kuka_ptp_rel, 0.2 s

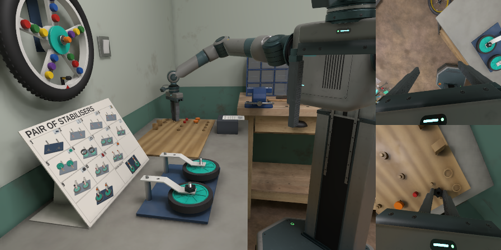R joints 61 102 -92 81 101 -61 -27, 287 -815 25, 0 0 -100, 7 -100 0, 28. L joints 107 52 -90 107 104 -100 71, 563 299 304, 0 0 -100, 26 -97 0, 128. Torso joints 680. Base. Camera 978 519 442, -48 -83 -29, -86 51 -4

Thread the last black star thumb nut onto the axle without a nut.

R: PTP_REL {A1 2.46, A2 1.88, A3 3.22, A4 2.14, A5 -1.82, A6 -5.41, A7 1.52}
R: GRIP(0.0)
L: PTP_REL {A1 0.10, A2 0.02, A3 0.05, A4 -0.05, A5 0.09, A6 -0.10, A7 -0.04}
SET_torso({t1 -1.2})
